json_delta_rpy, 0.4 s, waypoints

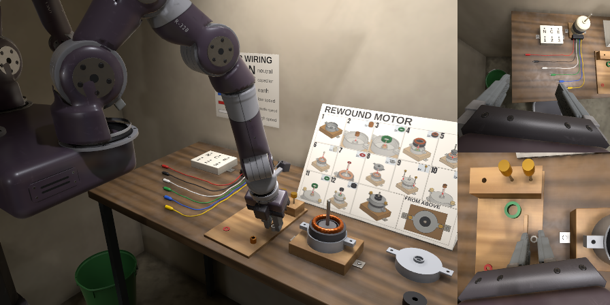R 440 -301 30, 41 7 -91, 14 -99 -1, 20. L 402 256 293, 48 -11 -87, -22 -98 1, 94. Base. Camera -279 -745 571, 72 58 -37, 61 -79 -5

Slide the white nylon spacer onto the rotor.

{"right": {"position": {"x": 0.6, "y": 0.6, "z": -1.4}, "rotation": {"roll": -0.1, "pitch": -0.5, "yaw": 0.0}, "grip": 0.08}, "left": {"position": {"x": -0.3, "y": 0.2, "z": 0.0}}, "base": {"forward": 0.1, "left": -0.1, "turn_left": 0.0}}
